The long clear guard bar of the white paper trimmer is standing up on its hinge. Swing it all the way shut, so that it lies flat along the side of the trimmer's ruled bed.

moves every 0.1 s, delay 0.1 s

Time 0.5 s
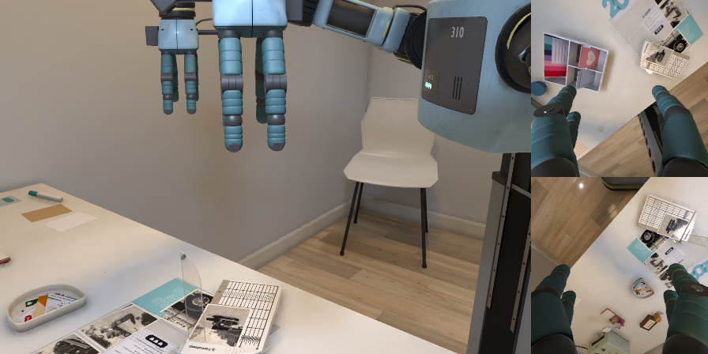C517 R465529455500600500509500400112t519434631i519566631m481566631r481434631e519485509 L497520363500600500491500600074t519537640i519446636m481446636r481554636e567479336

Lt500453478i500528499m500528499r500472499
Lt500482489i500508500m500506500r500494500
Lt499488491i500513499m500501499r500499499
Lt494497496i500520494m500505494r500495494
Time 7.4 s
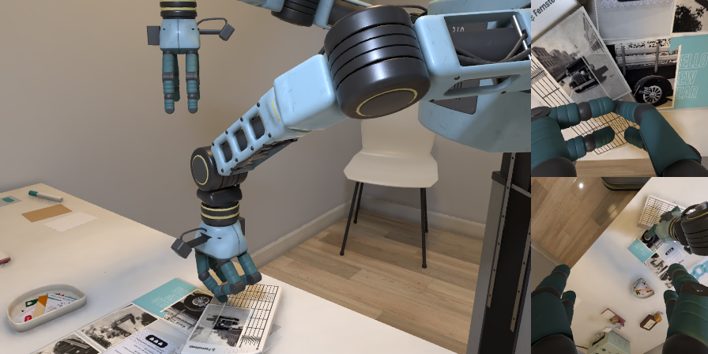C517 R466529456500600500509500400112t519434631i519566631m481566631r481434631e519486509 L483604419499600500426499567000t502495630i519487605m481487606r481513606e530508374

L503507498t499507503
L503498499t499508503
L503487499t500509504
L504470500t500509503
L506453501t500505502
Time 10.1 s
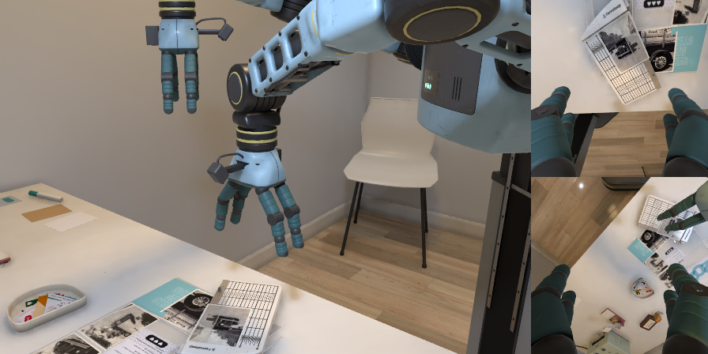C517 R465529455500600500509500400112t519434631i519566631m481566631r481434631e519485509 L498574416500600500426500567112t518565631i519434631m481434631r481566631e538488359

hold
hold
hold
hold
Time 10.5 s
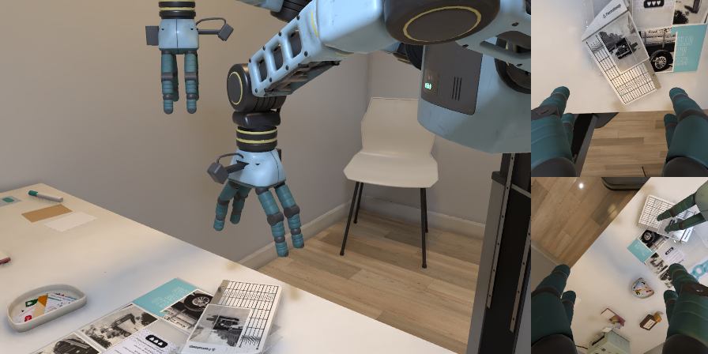C517 R465529455500600500509500400112t519434631i519566631m481566631r481434631e519485509 L498574416500600500426500567112t519566631i519433631m481434631r481567631e538488359

hold
hold
hold
hold
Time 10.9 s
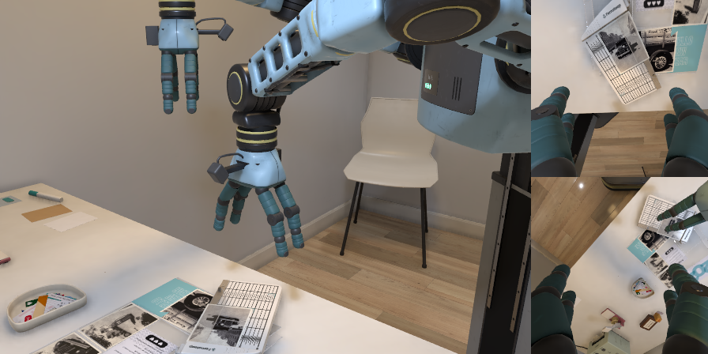C517 R465529455500600500509500400112t519434631i519566631m481566631r481434631e519485509 L498574416500600500426500567112t519566631i519433631m481434631r481567631e538488359

done
